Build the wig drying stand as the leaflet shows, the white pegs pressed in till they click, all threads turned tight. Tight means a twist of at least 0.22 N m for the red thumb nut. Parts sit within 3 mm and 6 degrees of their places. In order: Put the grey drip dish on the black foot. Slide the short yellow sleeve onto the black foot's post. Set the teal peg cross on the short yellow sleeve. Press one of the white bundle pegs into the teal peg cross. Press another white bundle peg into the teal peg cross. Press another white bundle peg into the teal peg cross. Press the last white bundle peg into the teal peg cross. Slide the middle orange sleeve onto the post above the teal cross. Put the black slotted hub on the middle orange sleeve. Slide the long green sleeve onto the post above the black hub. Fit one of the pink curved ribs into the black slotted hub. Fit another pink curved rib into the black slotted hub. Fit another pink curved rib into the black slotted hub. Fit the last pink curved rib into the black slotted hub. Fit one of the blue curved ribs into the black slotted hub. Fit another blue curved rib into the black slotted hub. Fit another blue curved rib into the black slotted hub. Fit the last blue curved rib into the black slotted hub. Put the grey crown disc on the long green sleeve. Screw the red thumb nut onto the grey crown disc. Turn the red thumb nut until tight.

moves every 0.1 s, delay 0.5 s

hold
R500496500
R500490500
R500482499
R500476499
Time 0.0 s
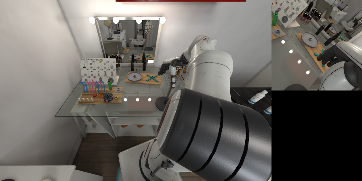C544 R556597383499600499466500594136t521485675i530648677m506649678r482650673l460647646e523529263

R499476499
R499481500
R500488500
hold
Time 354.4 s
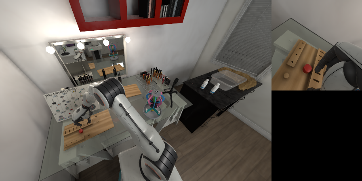C544 R381695342503600497409502459030t521531677i522603678m509562606r486557594l470555584e471565314

hold
hold
hold
hold
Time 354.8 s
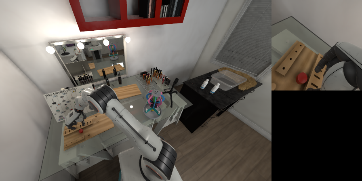C544 R372700340502600500411502454031t521531677i522603678m509562606r486557594l470555584e466571313

R502499500
R503498501
hold
hold
hold
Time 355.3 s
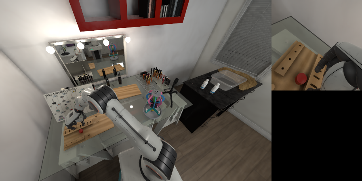C544 R371700340501600500411501454031t521531677i522603678m509562606r486557594l470555584e466571313

R502501497
R503503495
R505507492
R507510489500500501500
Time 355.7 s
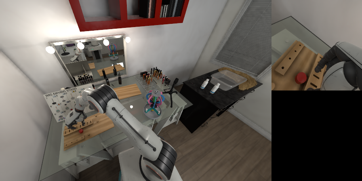C544 R372699340501600500411501454031t521531677i522603678m509562606r486557594l470555584e466571313

R507512489
R506511490
R505510493
R504508495
R502505497
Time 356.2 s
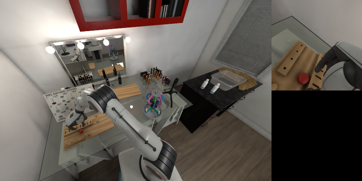C544 R373702338501600500411501454031t521531677i522603678m509562606r486557594l470555584e466571313

R501503498
hold
R502499499
Rt500503500i500497500
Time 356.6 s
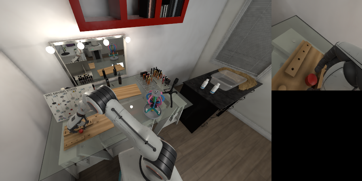C544 R375707334500600500411500454031t521531677i522603678m509562606r486557594l470555584e465571312

Rt500505500i500495500
Rt500505500
Rt500505500i499495500
Rt500504500i499495500
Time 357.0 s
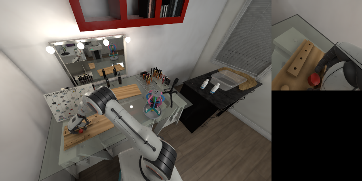C544 R375709334500600500411500454031t521531677i522603678m509562606r486557594l470555584e465572312

Rt500504500i500495500
Rt500504500i500494500
Rt499504500i500494500
Rt500504500i500494500
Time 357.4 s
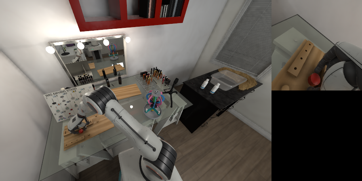C544 R376709334500600500411500454024t522535677i522598678m509562605r486557594l470555584e465572312

Rt500503499i500496499
Rt501509497i501491497m500500496r500501497l500501498
Rt501514496i502486495m500499495r500500496l501501496
Rt501515496i502486496r500500496
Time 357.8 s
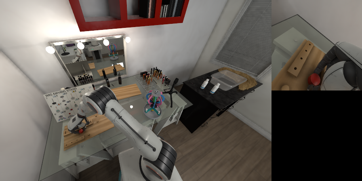C544 R376709334500600500411500454016t522540677i522593678m509562605r486557594l470555584e465572312

Rt501515496i502486496m500500495r500500496l501501496
Rm500500495r500500496l501501497
Rr500501496l501501497
Rm500500496r500501496l500501497
